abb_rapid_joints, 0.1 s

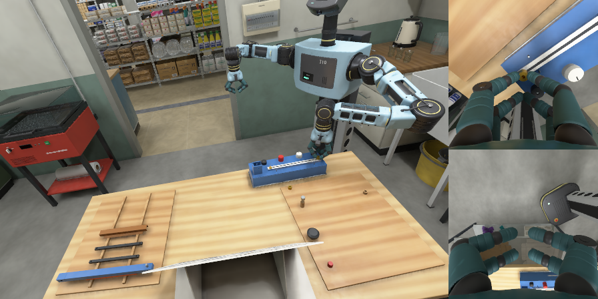R joints 95 87 -81 126 -81 101 70, 362 -340 234, 0 0 -100, -87 50 0, 13, tips 19 -15 109, 19 14 109, -19 15 109, -19 -15 109. L joints 48 66 -60 132 -108 94 -4, 351 221 94, 0 0 -100, 41 -91 0, 9, tips 19 13 131, 19 -13 130, -19 -6 127, -19 6 127. Torso joints 715. Base. Camera 1083 678 770, -39 -70 -60, -81 57 -14
T_ROB_R: MoveAbsJ [94.9,86.8,-80.6,125.6,-81.5,101.2,69.7], vmax, fine, tool0;
T_ROB_R: g_MoveTo 12.7;
T_ROB_R: Set_thumb [18.6,-14.7,108.9];
T_ROB_R: Set_index [18.6,14.1,108.8];
T_ROB_R: Set_middle [-18.6,14.8,108.8];
T_ROB_R: Set_ring [-18.6,-14.8,108.7];
T_ROB_L: MoveAbsJ [48.2,65.7,-60.4,132.1,-108.0,93.7,-4.4], vmax, fine, tool0;
T_ROB_L: g_MoveTo 9.5;
T_ROB_L: Set_thumb [19.2,12.8,130.6];
T_ROB_L: Set_index [18.6,-12.9,130.4];
T_ROB_L: Set_middle [-18.6,-6.0,127.5];
T_ROB_L: Set_ring [-18.6,6.1,127.4];
Set_torso [715.2];
Set_base [0.0,0.0,0.0];

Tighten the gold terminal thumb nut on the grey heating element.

T_ROB_R: g_MoveTo 12.5;
T_ROB_R: Set_thumb [18.6,-14.1,108.8];
T_ROB_R: Set_index [18.6,14.2,108.8];
T_ROB_R: Set_middle [-18.6,14.0,108.4];
T_ROB_R: Set_ring [-18.6,-14.4,108.3];
T_ROB_L: MoveAbsJ [49.5,68.8,-61.8,132.6,-106.8,91.9,-45.4], vmax, fine, tool0;
T_ROB_L: g_MoveTo 0.0;
T_ROB_L: Set_thumb [19.0,2.4,126.6];
T_ROB_L: Set_index [18.6,1.8,124.2];
T_ROB_L: Set_middle [-18.6,1.3,124.0];
T_ROB_L: Set_ring [-18.6,-1.3,124.0];
Set_base [-0.1,0.0,0.0];
